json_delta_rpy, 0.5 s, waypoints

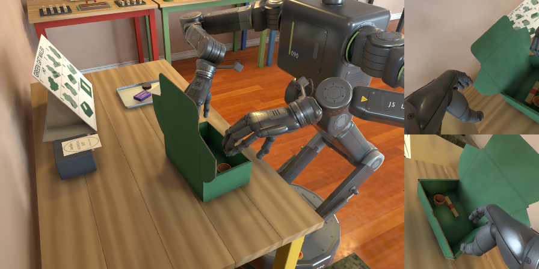R 425 -52 909, 0 0 -100, 81 59 0, 62, tips 15 8 124, 24 85 126, 6 85 125, -10 40 66, -22 39 60. L 452 248 1009, 37 -14 -92, -86 31 -40, 73, tips 15 -3 124, 21 -91 126, 4 -91 125, -13 -91 122, -27 -92 108. Base. Camera 783 714 1463, -35 -73 -59, -90 43 -1

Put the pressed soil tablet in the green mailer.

{"right": {"position": {"x": 10.2, "y": -195.3, "z": -5.4}, "rotation": {"roll": 0.1, "pitch": 0.3, "yaw": -17.1}, "thumb": {"thumb_x": 0.1, "thumb_y": -0.3, "thumb_z": 0.0}, "index": {"index_x": 0.0, "index_y": 0.2, "index_z": 0.0}, "middle": {"middle_x": 0.0, "middle_y": -0.3, "middle_z": 0.0}, "ring": {"ring_x": 0.0, "ring_y": 0.1, "ring_z": -0.1}, "little": {"little_x": 0.5, "little_y": -0.4, "little_z": -0.4}}, "left": {"position": {"x": -0.5, "y": -0.9, "z": 0.5}, "rotation": {"roll": 0.1, "pitch": 0.0, "yaw": 0.0}, "thumb": {"thumb_x": 0.1, "thumb_y": -0.4, "thumb_z": 0.1}, "index": {"index_x": 0.0, "index_y": -0.2, "index_z": 0.0}, "middle": {"middle_x": 0.1, "middle_y": 0.5, "middle_z": -0.1}, "ring": {"ring_x": 0.0, "ring_y": 0.0, "ring_z": -0.1}, "little": {"little_x": -0.2, "little_y": -0.7, "little_z": -0.2}}, "base": {"forward": -0.1, "left": 0.1, "turn_left": 0.0}}
